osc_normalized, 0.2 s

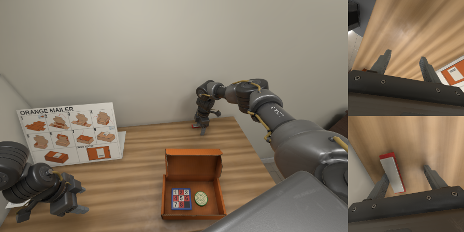R 601 -434 14, 1 0 -100, -96 29 -1, 79. L 411 195 118, 2 -17 -98, 99 14 -1, 67. Base. Head -25 44. Camera 125 -34 694, 66 -30 -69, -42 -91 0

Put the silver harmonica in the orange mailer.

[-0.003, 0.001, 0.002, 0.000, 0.000, 0.000, 0.28, 0.000, 0.000, 0.000, 0.000, 0.000, 0.000, -0.21, 0.000, 0.000, 0.000, 0.000, 0.000]
